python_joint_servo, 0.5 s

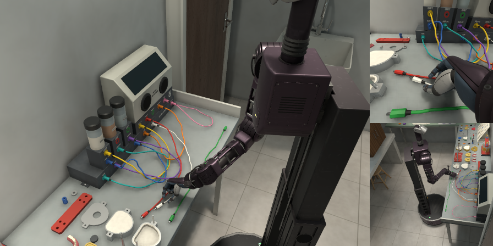R joints -1 5 -46 81 -47 -52 126, 407 26 30, 42 44 -80, 72 -69 0, 10, tips 13 23 104, 13 55 105, 6 36 62, -8 34 55, -18 33 50. Torso joints 902. Base. Camera 278 785 1012, 6 -78 -62, -100 -8 0
arm.servo_j([-0.019, 0.083, -0.809, 1.412, -0.823, -0.905, 2.198])
arm.gripper.move(0.010)
arm.move_thumb(0.013, 0.023, 0.104)
arm.move_index(0.013, 0.055, 0.105)
arm.move_middle(0.006, 0.036, 0.062)
arm.move_ring(-0.008, 0.034, 0.055)
arm.move_little(-0.018, 0.033, 0.050)
torso.move(0.902)
base.move(0.000, 0.000, 0.000)

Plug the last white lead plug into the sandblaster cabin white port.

arm.servo_j([0.002, 0.064, -0.802, 1.306, -0.862, -0.838, 2.266])
arm.move_thumb(0.013, 0.023, 0.105)
arm.move_ring(-0.009, 0.034, 0.055)
arm.move_little(-0.017, 0.033, 0.050)
